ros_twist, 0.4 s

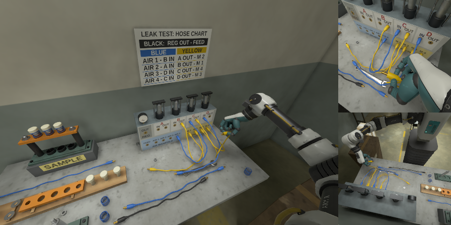R 402 -491 1040, -31 45 -84, 95 15 -27, 2, tips 19 35 105, 19 59 107, 7 45 63, -10 43 56, -22 42 51. Base. Head -22 33. Camera 83 -40 1500, 77 -31 -56, -38 -93 0

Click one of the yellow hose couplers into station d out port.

twist: {linear: {x: 0.064, y: -0.042, z: 0.006}, angular: {x: -0.32, y: 0.28, z: -0.94}}
gripper: {position: 0.000}
thumb: {thumb_x: 0.000, thumb_y: 0.000, thumb_z: 0.000}
index: {index_x: 0.000, index_y: 0.000, index_z: 0.000}
middle: {middle_x: 0.000, middle_y: 0.000, middle_z: 0.000}
ring: {ring_x: 0.000, ring_y: 0.000, ring_z: 0.000}
little: {little_x: 0.000, little_y: 0.000, little_z: 0.000}
cmd_vel: {linear: {x: 0.000, y: 0.000}, angular: {z: 0.000}}
head: {pan: 0.00, tilt: 0.00}
